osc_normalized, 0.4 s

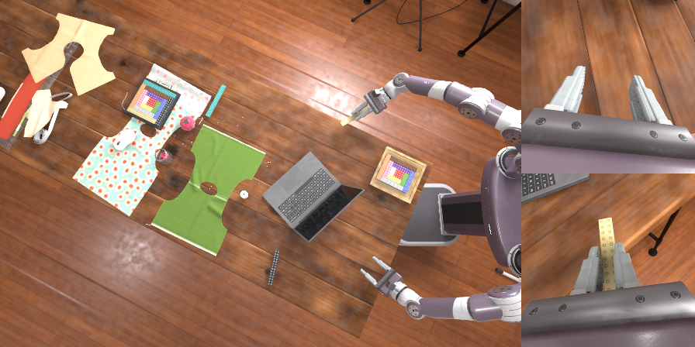R 629 -431 915, 69 41 -59, 51 -86 0, 20. L 607 221 925, 54 -56 -63, -72 -69 0, 62. Base. Camera 1049 26 2226, 1 -15 -99, -100 0 -1

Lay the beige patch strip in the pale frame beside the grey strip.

[0.002, 0.002, -0.001, 0.000, 0.000, 0.000, 1.00, 0.002, 0.002, -0.002, 0.000, 0.000, 0.000, -0.32, 0.136, 0.683, -0.201]
